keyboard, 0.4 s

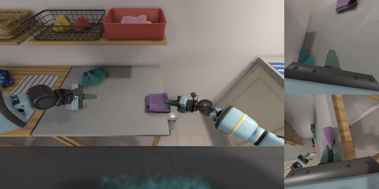R 154 562 379, -79 42 45, 47 88 1, 10. L -254 462 347, 51 68 52, 0 61 -79, 0. Base. Head 0 52. Camera 581, 0 79 62, 100 0 0

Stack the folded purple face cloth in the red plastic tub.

R> a2 r10 l2 x4
